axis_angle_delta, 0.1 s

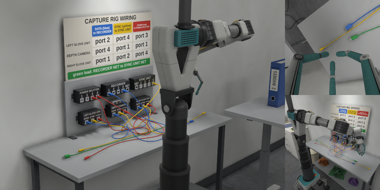R 399 -641 159, 3 -28 -96, 84 52 -12, 24, tips 0 -18 200, 16 9 199, -16 10 200. Base. Camera -1193 1428 843, 68 -69 -26, -71 -70 1

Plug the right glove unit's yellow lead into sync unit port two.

position: -1.4 -6.3 -1.1; rotation: 0.05 0.05 -1.00 8.5; thumb: 0.0 0.0 0.0; index: 0.0 0.0 0.1; middle: 0.0 0.0 0.0
